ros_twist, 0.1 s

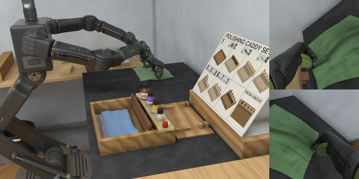R 680 -70 15, 0 6 -100, 100 0 0, 0, tips 16 46 123, 15 61 126, 6 45 63, -10 43 56, -22 42 51. L 674 148 14, 0 -5 -100, -100 -3 0, 0, tips 16 -44 121, 17 -53 123, 7 -45 63, -10 -43 56, -22 -42 51. Base. Camera 222 -1564 591, 19 90 -39, 97 -23 -5

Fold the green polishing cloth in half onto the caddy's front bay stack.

right_twist: {linear: {x: 0.000, y: 0.000, z: 0.000}, angular: {x: 0.00, y: 0.00, z: 0.00}}
right_gripper: {position: 0.000}
right_thumb: {thumb_x: 0.000, thumb_y: 0.000, thumb_z: 0.000}
right_index: {index_x: 0.000, index_y: 0.000, index_z: 0.000}
right_middle: {middle_x: 0.000, middle_y: 0.000, middle_z: 0.000}
right_ring: {ring_x: 0.000, ring_y: 0.000, ring_z: 0.000}
right_little: {little_x: 0.000, little_y: 0.000, little_z: 0.000}
left_twist: {linear: {x: 0.000, y: 0.000, z: 0.000}, angular: {x: 0.00, y: 0.00, z: 0.00}}
left_gripper: {position: 0.000}
left_thumb: {thumb_x: 0.000, thumb_y: 0.000, thumb_z: 0.000}
left_index: {index_x: -0.001, index_y: 0.012, index_z: -0.007}
left_middle: {middle_x: 0.000, middle_y: 0.000, middle_z: 0.000}
left_ring: {ring_x: 0.000, ring_y: 0.000, ring_z: 0.000}
left_little: {little_x: 0.000, little_y: 0.000, little_z: 0.000}
cmd_vel: {linear: {x: 0.000, y: 0.000}, angular: {z: 0.00}}
